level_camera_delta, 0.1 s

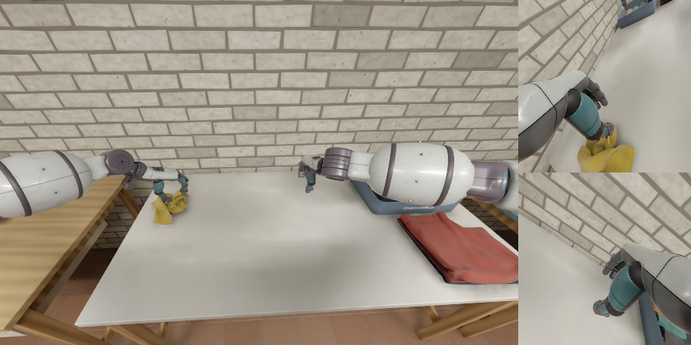R 193 499 586, 0 98 21, -7 -21 98, 68, tips 21 14 153, 30 102 155, 6 102 155. L -354 556 558, 4 100 4, -75 5 -66, 44, tips 21 -27 153, 29 -91 154, 6 -92 154. Base. Head 0 38. Camera 1501, 0 62 79, 100 0 0

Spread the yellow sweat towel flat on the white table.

R500500500500500500501t500500500i500500500m500500500 L479523495498512502499t500500501i500500500m500501500
